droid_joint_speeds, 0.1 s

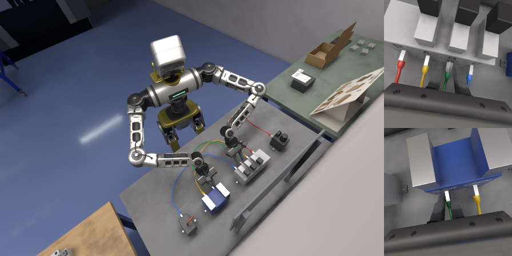R joints 76 25 -99 91 -134 61 69, 544 -58 54, 51 10 -85, 19 -98 0, 14. L joints 76 40 -103 110 -144 74 96, 493 164 56, 56 11 -82, 19 -98 0, 26. Torso joints 466. Base. Camera 833 -195 1067, -56 18 -81, 45 88 -12

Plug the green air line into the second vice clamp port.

[0.00, 0.00, 0.00, 0.00, 0.00, 0.00, 0.00, 1.00, -0.01, -0.05, 0.01, -0.06, 0.01, -0.01, -0.01, 0.76, 0.000, 0.000, 0.000, 0.00]
